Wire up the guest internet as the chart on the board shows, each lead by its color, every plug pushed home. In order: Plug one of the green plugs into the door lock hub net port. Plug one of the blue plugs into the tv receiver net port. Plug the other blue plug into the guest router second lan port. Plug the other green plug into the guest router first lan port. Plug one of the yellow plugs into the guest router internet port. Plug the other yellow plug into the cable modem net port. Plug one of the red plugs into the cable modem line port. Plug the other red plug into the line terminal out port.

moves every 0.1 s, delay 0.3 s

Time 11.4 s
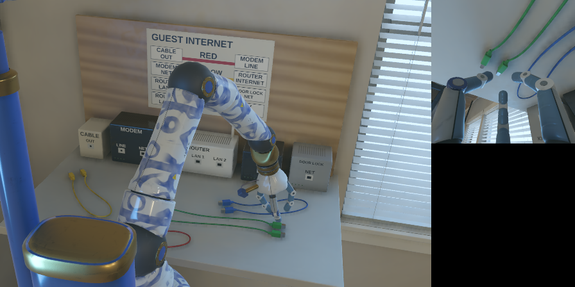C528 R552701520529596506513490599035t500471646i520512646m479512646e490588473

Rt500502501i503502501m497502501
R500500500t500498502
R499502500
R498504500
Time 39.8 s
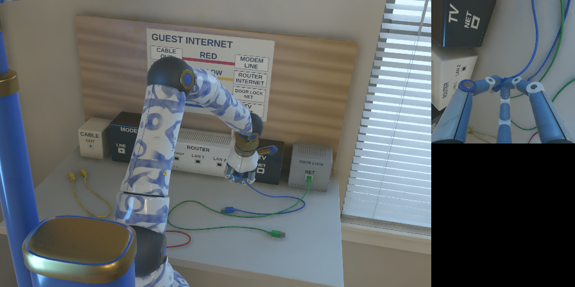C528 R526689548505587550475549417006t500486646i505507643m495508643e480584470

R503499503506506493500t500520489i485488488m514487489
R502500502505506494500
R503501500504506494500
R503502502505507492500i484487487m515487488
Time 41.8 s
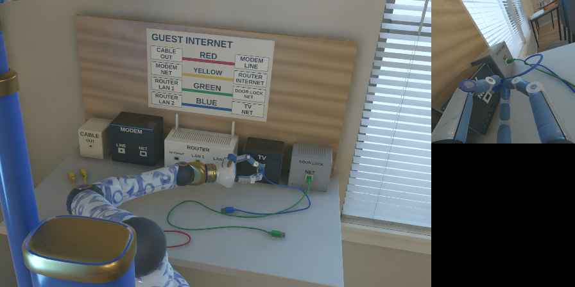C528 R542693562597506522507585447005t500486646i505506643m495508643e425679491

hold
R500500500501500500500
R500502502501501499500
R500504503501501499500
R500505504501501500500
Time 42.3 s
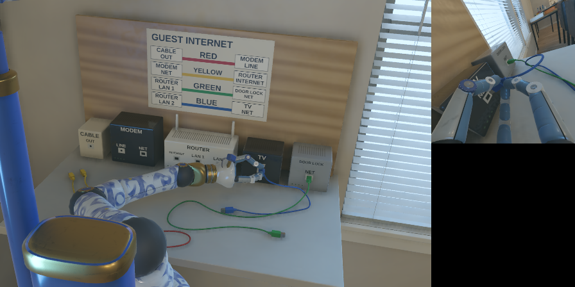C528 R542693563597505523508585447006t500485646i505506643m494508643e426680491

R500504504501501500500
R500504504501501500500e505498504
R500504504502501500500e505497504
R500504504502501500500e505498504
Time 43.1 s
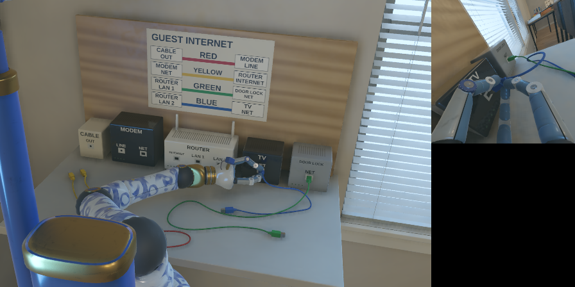C528 R542697566598503519507586450006t500485646i505506643m494508643e430681492

R500504504e506498504
R500504504501501499500e506499503
R500504503e505499503
R501503502501501500500e504500502
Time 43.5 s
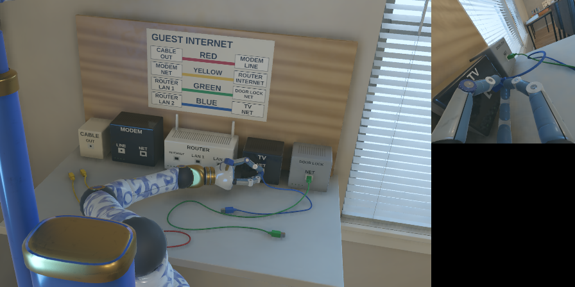C528 R542699568599503517506587451006t500485646i505506643m494508643e432680494

R501501502
R502501502
R500500500m515487488
Rt500523487i482486485m517485486
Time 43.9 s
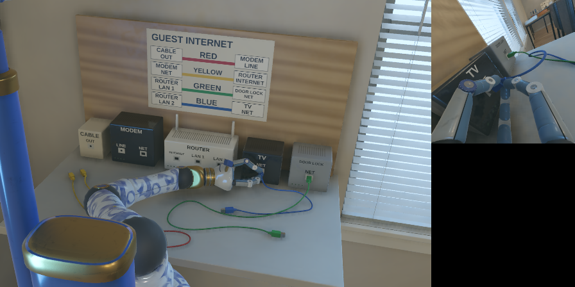C528 R542700569599502516506588452006t500485646i505506643m494508643e434680495

hold
hold
hold
hold
R501498500t500521488i483487486m516486487
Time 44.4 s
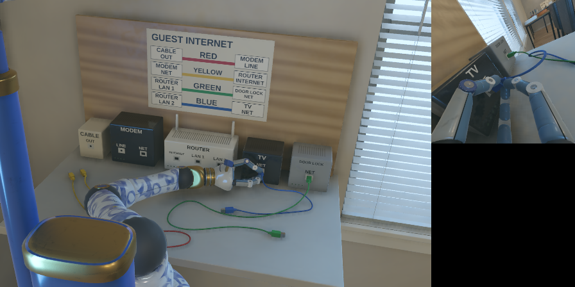C528 R542700569599502516506588452006t500486646i505506643m494508643e434680495

R503496500t500520489i485488488m514487489
R503496500
R503497500
R502498501
hold
R501499501t500521488i483487486m516486487
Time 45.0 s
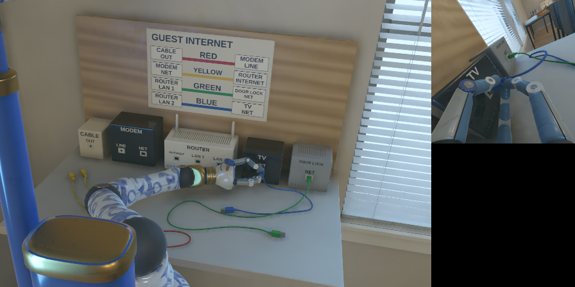C528 R543699569599502516506588452006t500486646i505506643m494508643e434679495

hold
Rt500524486i480485483m518484484
Rt500526484i478484480m521483481
Rt500525485i479485482m520483483
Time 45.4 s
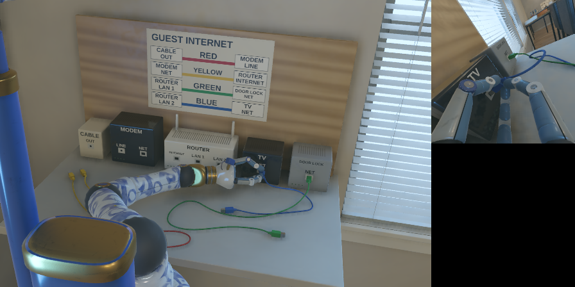C528 R544698569599502516506588452006t500486646i505506643m495508643e435679496

R501500501502500500500t500521489i484487487m515486488
R500501502504500501500t500517491i487489490m511488491
R500502502505500502500t500515492i490491492m509489493
R499502502507500502500t500514494i491492494m507490495
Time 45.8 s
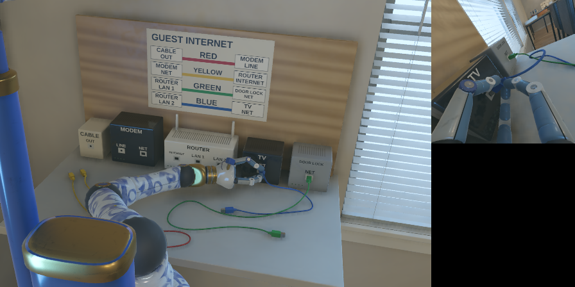C528 R544698569599502516506588453006t500486646i505506643m495509643e435679496

R498503503509500503500t500513494i492492495m506491496
R496504503510500504500t500512494i493493495m505492496
R496504504511500505500t500512494i493493495
R495504504511499506500i494493496m504492497
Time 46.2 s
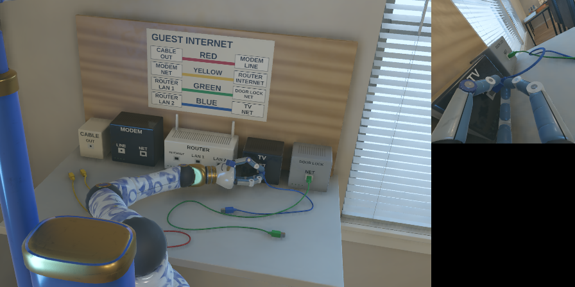C528 R543699570599503516503592462007t500485647i506507644m495509643e435679496

R495504504511497506500t500512495
R494504504510496505500t500511495i494494496
hold
R498502504502499502500
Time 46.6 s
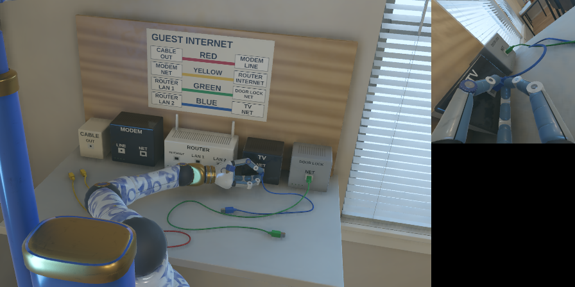C528 R542701570598508518496597477007t500485647i507507644m494509644e433679495

hold
hold
hold
R499501503500497500500t500514493i491492494m507491494
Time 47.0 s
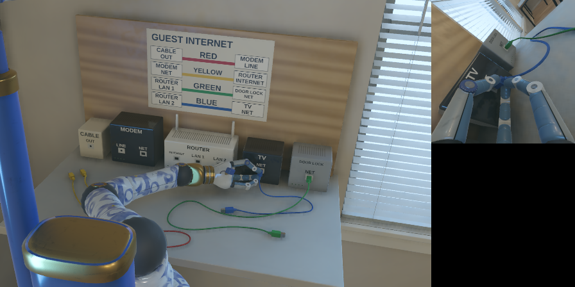C528 R541701571597510520494598483007t500485647i507506644m494509644e432678495

R500501505500494500500t500522487i482487486m517485486
R500501506501492500500t500529482i475483478m524481478
R499502507501492500500t500529482i474483478m524481478
R497502509
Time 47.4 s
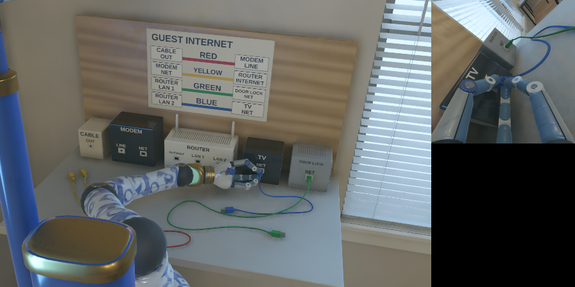C528 R541701571597510523494598483006t500485647i506506644m494508644e432679494

R497502510500497500500i474482477
R498501509
R499501508
hold
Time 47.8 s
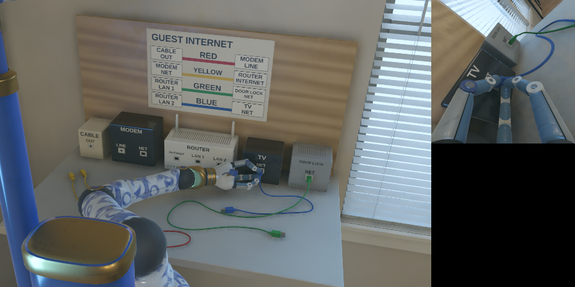C528 R541702572595509529496599484005t500486647i506506644m498508642e431680493

R499501508
hold
hold
R500501509
R500501510
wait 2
R499501506
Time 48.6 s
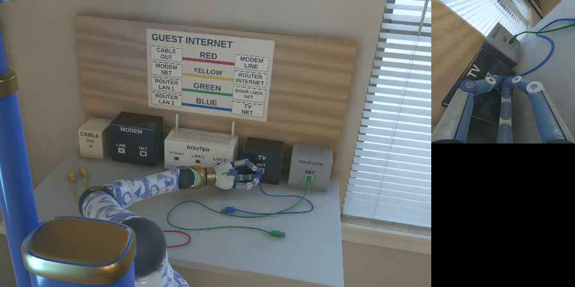C528 R541702573595509528495599484005t500486647i507506644m499508642e431680493

R499501503
R498501501
R498501500
hold
hold
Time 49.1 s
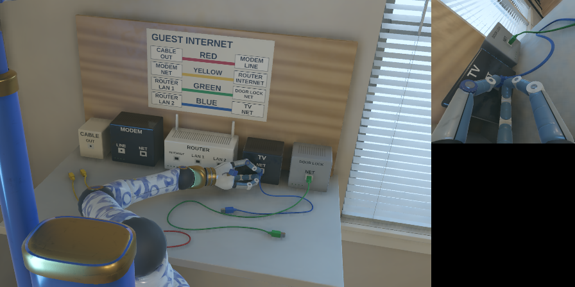C528 R541702572595509529496599484005t500486647i506506644m499508642e430680493

R498501501i475483478m519482481
R497501501t500520488i483487486m511487488
R496501500t500504495i501498497m495496499
R496500500t500492499i514505502m482504504
R493499498t500490500i518507504m481507505
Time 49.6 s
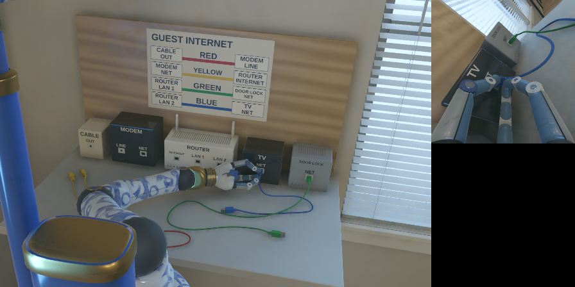C528 R541702572595509530496599484004t500486647i505506644m499508642e430680493

R491499495t500490501i518507504m481506505
R490499493t500496501m492502502
R489499493i507503501m498500500
R489499494t500501500i501501501
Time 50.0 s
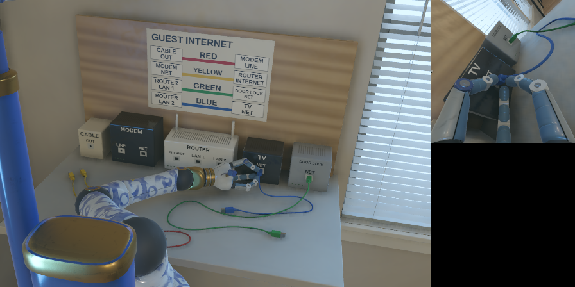C528 R539702572595509531496599484026t500477646i517510646m483512646e427680491

R492499495i497499500
R496499497
hold
R500500500
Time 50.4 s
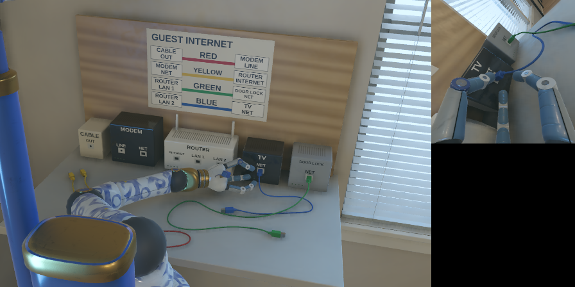C528 R534701569595509531496599484036t500475647i525514647m478513646e423680489

hold
R500499500
R498494496500498502500
R496489491500495506500
R495482485500490511500
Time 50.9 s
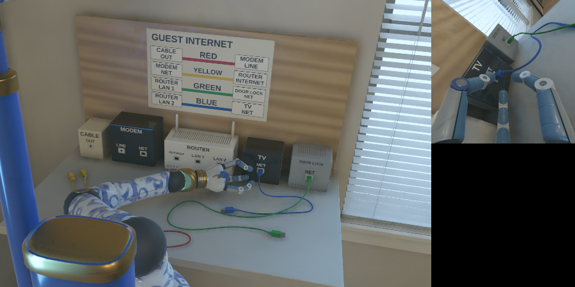C528 R534701569595509531496599484034t500475647i522512647m478513646e423679489

R494478480500486516500
R493478475499482520500
R493480474496480523500e518376501
R494485475494479524500e549368498
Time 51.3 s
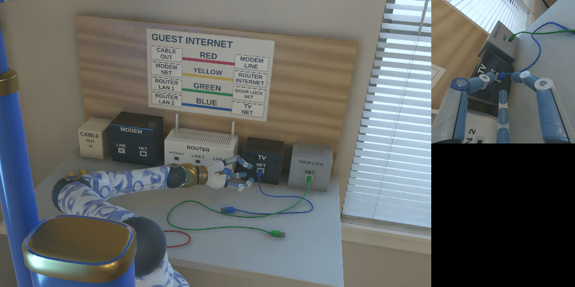C528 R531695563587523543483597482034t500475647i522512647m478513646e415661488

R495489478492478524500e575376489
R496493481489477524500e593393478
R497495482487477523500
R498495484487479520500
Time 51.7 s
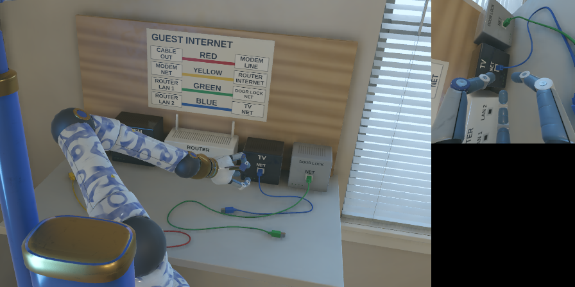C528 R527690553558552563460586467034t500475647i522512647m479513646e430611486

R499494488487481516500
R500495490486482514500
R501499489483481514500
R501504486479479514500
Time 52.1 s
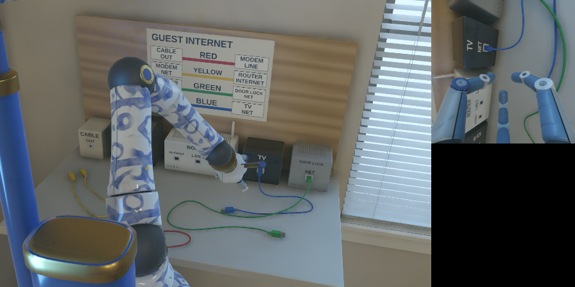C528 R524689547521574564453565440034t500475647i522512647m479513646e466584473

R502508485477478512500
R502510487476478510500
R502512489475478507500
R501515491475479505500
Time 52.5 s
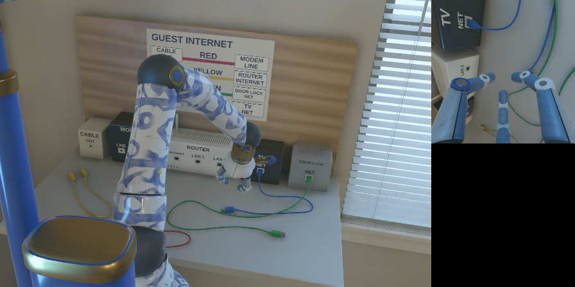C528 R521690541488589543466537414034t500475647i522512647m479513646e476586475

R501517494478481503500
R501516496482485501500
R500512498487489500500
R500508499493494500500
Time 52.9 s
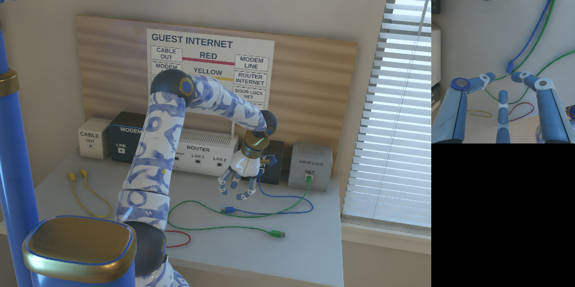C528 R520696536473596505493503400034t500475647i522512647m479513646e481600488

R501504500497497500500
R501501500
hold
hold
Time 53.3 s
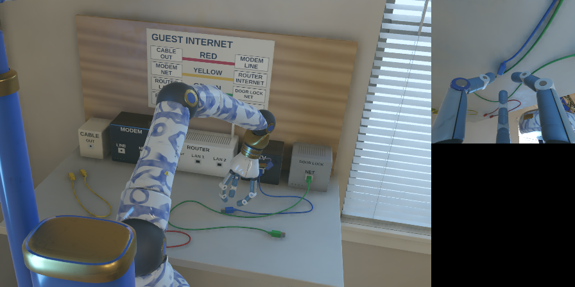C528 R520700535473596489504490401034t500475647i522512647m479513646e482607493

R500501500
R500503500500499500500
R500504500500497500500
R501505500500496500500
R501506500500496500500
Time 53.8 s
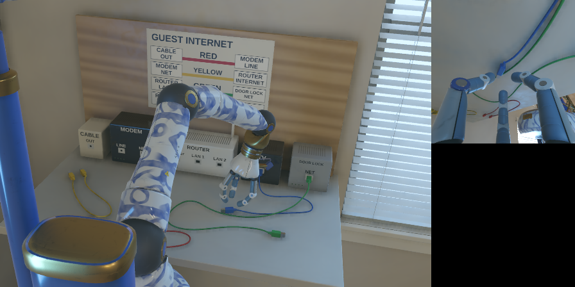C528 R520701535473596489505490401034t500475647i522512647m479513646e482608493

R500506500500497500500
R500505500501497500500
R500505500501496500500
R500505500500496500500
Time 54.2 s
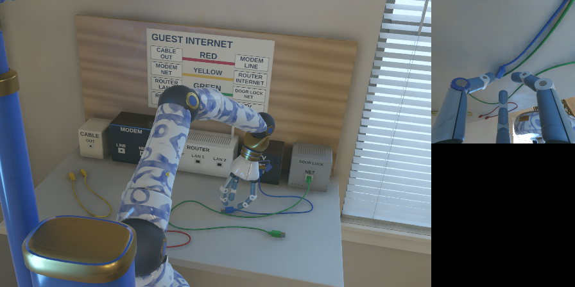C528 R521703535473596487510490401034t500475647i522512647m479513646e483609494

R500505500500497500500
R500505500500497500500
R500505500
R500506500
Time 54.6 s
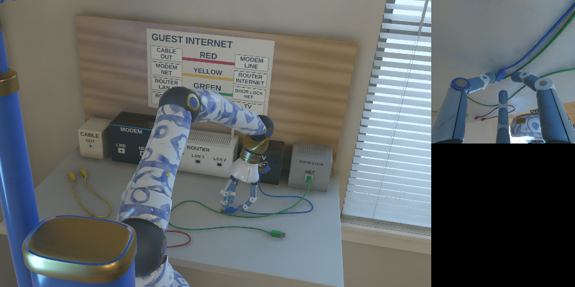C528 R521705535474596486515490402034t500475647i522512647m479513646e483610494

R500506500
R500505500
R499504500
R498503499
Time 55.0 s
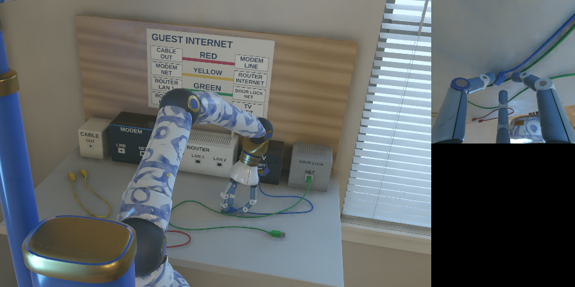C528 R521708535474596486517490402034t500475647i522512647m479513646e483612495

R498502499
R500499500
hold
hold
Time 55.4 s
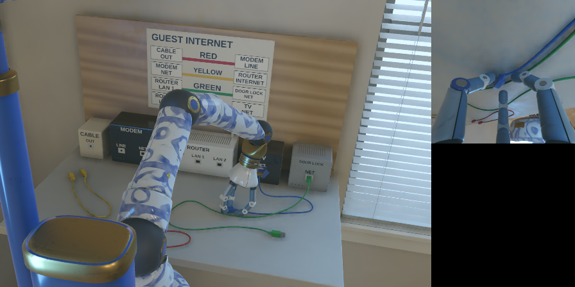C528 R520709535474596486517490402033t500475647i521512646m479513646e483612495

hold
R500500500
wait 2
R500501500
R500503500t500504500i497498500m502498500
Rt500505500i496498500m504498500
Rt500505500m504498500
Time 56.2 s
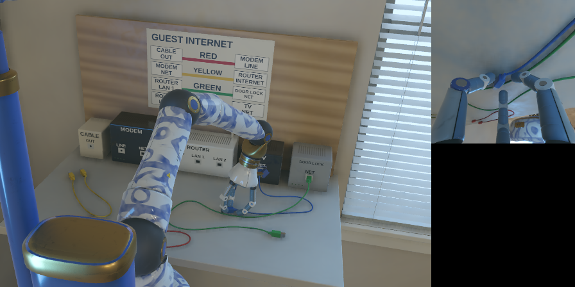C528 R520709535474596486517490402033t500475647i521512647m479513646e483612495

Rt500505500i497498500m504498500
Rt500505500i497498501m504498500
Rt500505500i497498501m504498500
Rt500501500i497498501m504497500
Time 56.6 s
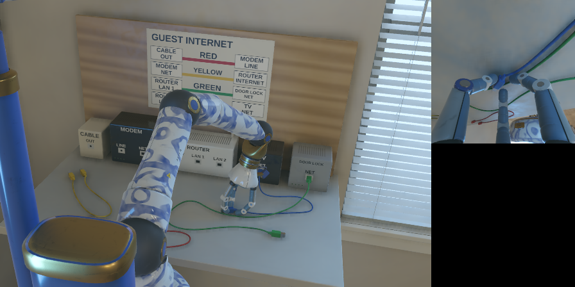C528 R521709535474596486517490402023t500481647i517510646m483510646e483612495

Ri496497500m499500500
Ri496497500
R500499500t500502499i499498499m502498499
R500496500t500513494i487491492m516490492
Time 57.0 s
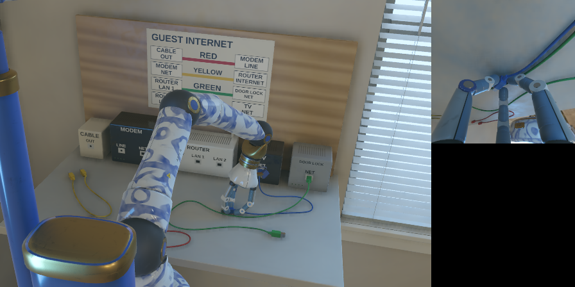C528 R520709535474596486517490402017t500483647i513508647m485510647e483612495

R500489500t500522488i476485482m527484482
R500483500i478486484m523486485
R500479500m516487488
R500478499
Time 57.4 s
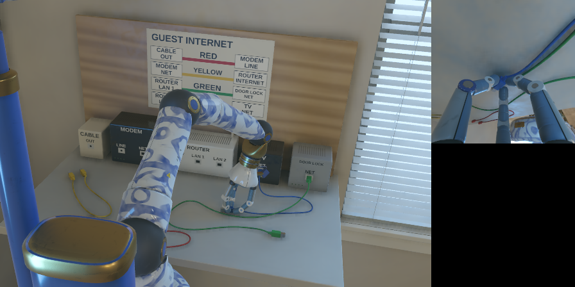C528 R520708535474596486517490402008t500484647i507507645m493507643e483611495

R500481499
R500487500
R500493500
hold
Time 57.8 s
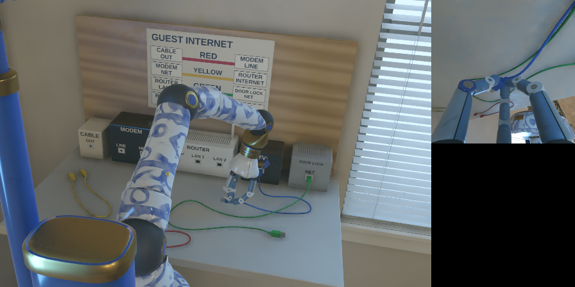C528 R520699535475596486517490402007t500485647i507507644m495507643e482607493

hold
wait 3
R499497501502503500500
R499494501505505500500
R498491501509509499500
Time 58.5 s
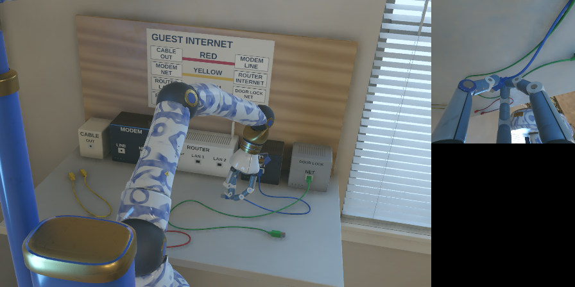C528 R520697535474596486517490402007t500485647i507507644m495507643e482606492

R497489503513512498500
R495488505518515496500t500522488i481486485m516486487
R494488507522517494500
R492490508523518492500t500524486i478484482m519485484
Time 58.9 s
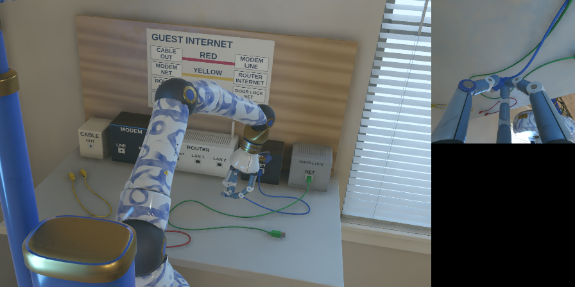C528 R520695536474597498507500400007t500485647i507507644m495507643e480599487

R491492509523518490500t500527484i476483478m522483481
R491495511522518488500t500528483i475482477m523482479
R491496512521517486500
R493497510516514487500i475482477
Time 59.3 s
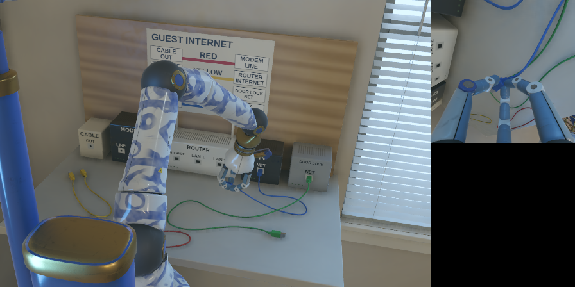C528 R517690540487593533484531406006t500485646i506507644m495507643e473585474

R495499506510512489500
R495501506508510491500
R494502506508509491500e453512515
R494501510509511487500t500525485i478483480m520483482e423527525
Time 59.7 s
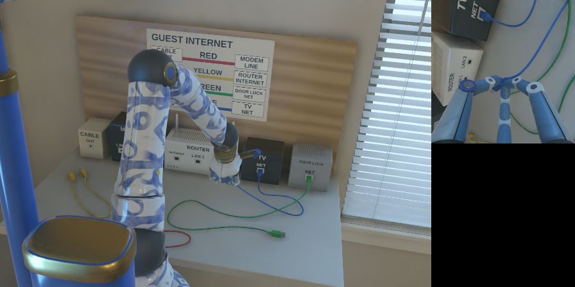C528 R515688545514581557473558423006t500485646i506507644m495508643e471579465

R493499514510514482500t500527483i475482477m523482479
R492498517511516479500
R491498520511517476500
R490500522510517474500
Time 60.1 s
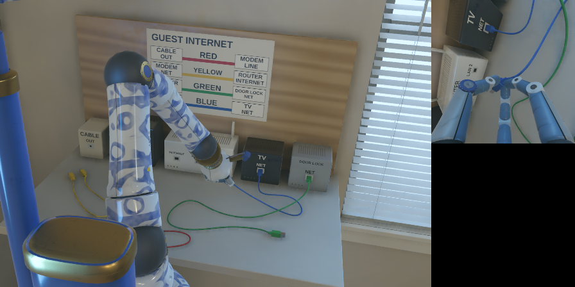C528 R513690548535572561471570434006t500485646i506507644m495508643e444589473

R489502524507518474500
R491505525504518474500
R492509527502517474500
R494511527500515476500
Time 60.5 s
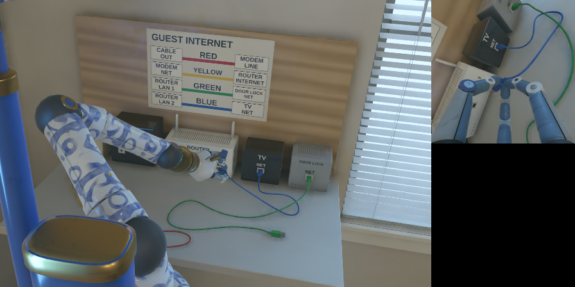C528 R511689555570547555483585449006t500485646i506507644m495508643e408628477

R496512524499513480500
R498510519498510485500
R500507513498506490500t500525485i478483480m520483482
R501503508499503494500t500520489i484487487m515487488
